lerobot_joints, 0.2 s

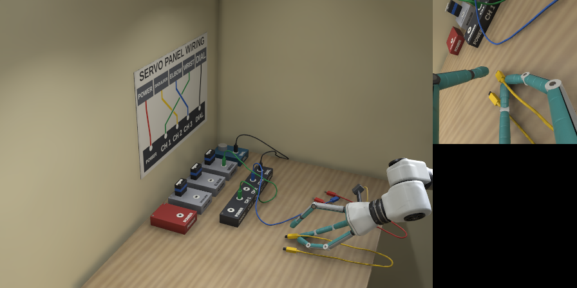R joints -21 60 36 143 -145 66 44, 534 -378 779, 81 -14 -58, -57 9 -82, 20, tips 0 -36 199, 6 4 200, -6 3 200. Torso joints 169. Base. Camera 523 706 1587, 19 -87 -46, -98 -22 1
{"j1.pos": -21.3, "j2.pos": 59.6, "j3.pos": 35.8, "j4.pos": 143.1, "j5.pos": -145.3, "j6.pos": 65.5, "j7.pos": 44.4, "grip.pos": 12, "thumb_x.pos": 0.0, "thumb_y.pos": -35.6, "thumb_z.pos": 199.4, "index_x.pos": 6.2, "index_y.pos": 3.5, "index_z.pos": 199.7, "middle_x.pos": -6.2, "middle_y.pos": 3.3, "middle_z.pos": 199.5, "t1.pos": 169.3, "forward.pos": 0.0, "left.pos": 0.0, "turn_left.pos": 0.0}

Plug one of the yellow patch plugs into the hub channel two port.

{"j1.pos": -21.3, "j2.pos": 59.6, "j3.pos": 35.8, "j4.pos": 143.1, "j5.pos": -145.2, "j6.pos": 65.5, "j7.pos": 44.4, "grip.pos": 10, "thumb_x.pos": 0.0, "thumb_y.pos": -29.6, "thumb_z.pos": 200.4, "index_x.pos": 7.2, "index_y.pos": 4.5, "index_z.pos": 199.7, "middle_x.pos": -7.2, "middle_y.pos": 4.3, "middle_z.pos": 199.5, "t1.pos": 169.3, "forward.pos": 0.1, "left.pos": 0.0, "turn_left.pos": 0.0}
